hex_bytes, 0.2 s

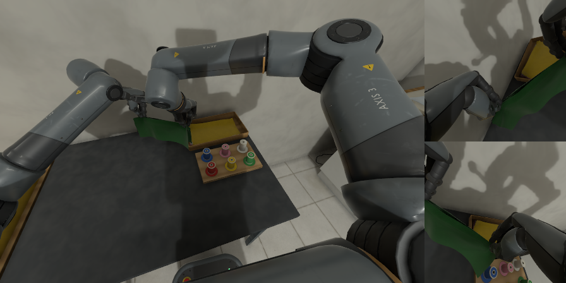R -102 385 437, 0 100 0, 30 0 95, 0, tips 17 42 122, 24 55 125, 6 52 123, -14 43 57. L -278 382 491, -1 100 -1, -29 -1 -96, 0, tips 17 -41 122, 24 -48 124, 6 -43 122, -14 -43 56. Base. Head -12 48. Camera 553, 0 74 67, 100 0 0

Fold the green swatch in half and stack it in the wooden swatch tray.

800800800800800800FFF800800800800800800800800800800800800800800800800800800FFF800800800800800800800800800800800800800800800800800
